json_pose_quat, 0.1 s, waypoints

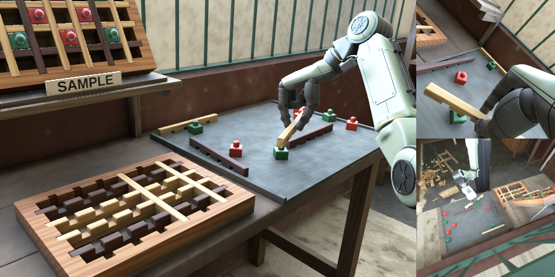R 482 93 99, 4 3 -100, 64 77 5, 2, tips 19 40 149, 22 69 151, 8 53 78, -14 51 69. Base. Camera -332 433 393, 92 -14 -37, -15 -99 3
{"arm": {"position": [0.482, 0.093, 0.099], "rotation": [0.012, 0.339, 0.940, 0.022], "gripper": 0.002, "thumb": [0.019, 0.040, 0.149], "index": [0.022, 0.069, 0.151], "middle": [0.008, 0.053, 0.078], "ring": [-0.014, 0.051, 0.069]}, "base": [0.000, 0.000, 0.000]}

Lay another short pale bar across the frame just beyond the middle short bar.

{"arm": {"position": [0.444, 0.157, 0.099], "rotation": [0.010, 0.245, 0.969, 0.040], "gripper": 0.000, "thumb": [0.020, 0.048, 0.147], "index": [0.023, 0.061, 0.148], "ring": [-0.014, 0.051, 0.070]}, "base": [0.000, 0.000, 0.001]}
